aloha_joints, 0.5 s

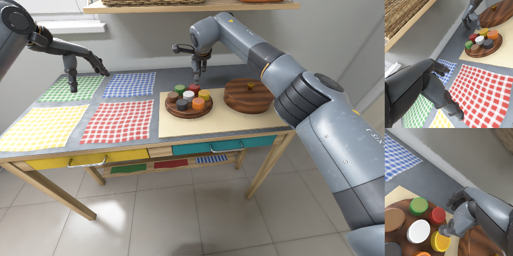R joints 90 24 -55 36 -122 69 -150, 770 -20 892, 0 -1 -100, 100 0 0, 53, tips 17 12 124, 27 82 125, 6 82 125, -13 40 67. L joints 43 69 -9 103 80 -88 7, 601 331 972, 0 0 -100, -91 42 0, 96, tips 17 13 122, 29 -106 123, 6 -107 125, -18 -107 121. Torso joints 463. Base. Head 0 45. Camera 132 0 1220, 71 0 -71, 0 -100 0
[0.753, 1.203, -0.149, 1.798, 1.390, -1.532, 0.130, 1.00, 0.017, 0.013, 0.122, 0.029, -0.106, 0.123, 0.006, -0.107, 0.125, -0.018, -0.107, 0.121, 1.564, 0.421, -0.963, 0.633, -2.125, 1.208, -2.622, 0.55, 0.017, 0.012, 0.124, 0.027, 0.082, 0.125, 0.006, 0.082, 0.125, -0.013, 0.040, 0.067, 0.463, 0.000, 0.000, 0.000, -0.002, 0.785]

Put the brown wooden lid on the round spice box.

[0.753, 1.204, -0.149, 1.798, 1.390, -1.533, 0.130, 1.00, 0.017, 0.013, 0.122, 0.029, -0.106, 0.123, 0.006, -0.107, 0.125, -0.018, -0.107, 0.121, 1.487, 0.677, -0.986, 0.874, -2.111, 1.287, -2.494, 0.56, 0.017, 0.012, 0.124, 0.027, 0.082, 0.125, 0.006, 0.082, 0.125, -0.013, 0.040, 0.067, 0.463, 0.000, 0.000, 0.000, 0.000, 0.785]
